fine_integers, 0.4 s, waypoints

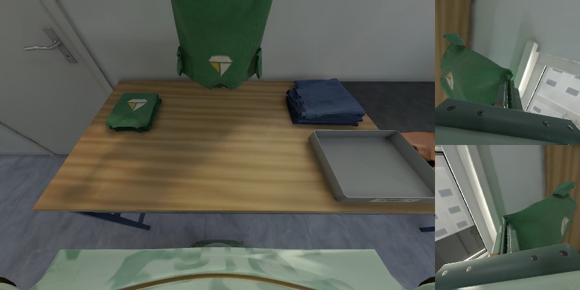R 732 -138 459, 84 1 -55, -55 1 -84, 4. L 735 111 457, 83 -1 -55, 55 1 83, 4. Base. Head 0 55. Camera 160 0 470, 57 0 -82, 0 -100 0
73166,-13810,45912,-16169,16235,-8647,381,73509,11123,45714,16221,16179,8575,401,0,0,0,-4,9608

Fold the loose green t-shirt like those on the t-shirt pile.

75191,-13728,45537,-15966,16029,-8841,175,75475,11079,45229,16078,16036,8702,272,20,-1,-1,-5,9605
